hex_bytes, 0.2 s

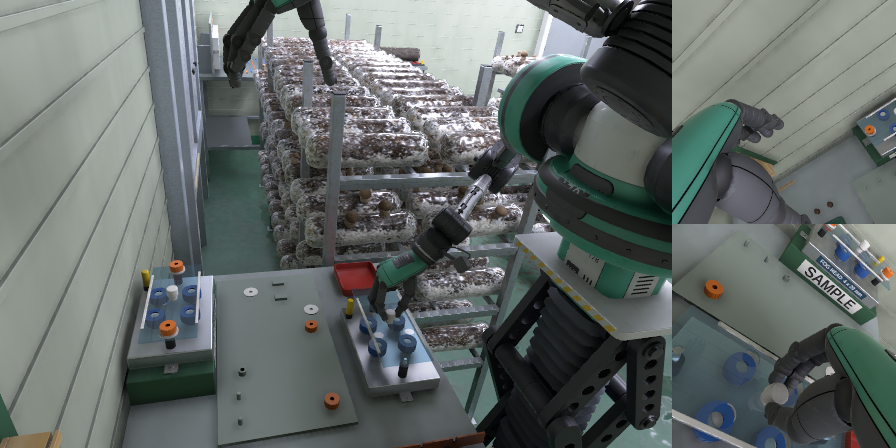R 153 613 738, -2 100 -3, -98 -2 -19, 14, tips 16 32 124, 24 61 125, 7 59 125, -10 43 56, -22 42 51. L -58 114 578, 0 100 0, 98 0 22, 96, tips 15 12 123, 21 -106 124, 4 -106 125, -13 -107 122, -28 -104 102. Base. Camera 720, 3 48 87, 100 -6 0

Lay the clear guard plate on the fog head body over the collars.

7FF802824800800800FFF800800800800800800800800800800800800800800800800800800800800800000800800800800800800800800800800800800800800800800800800
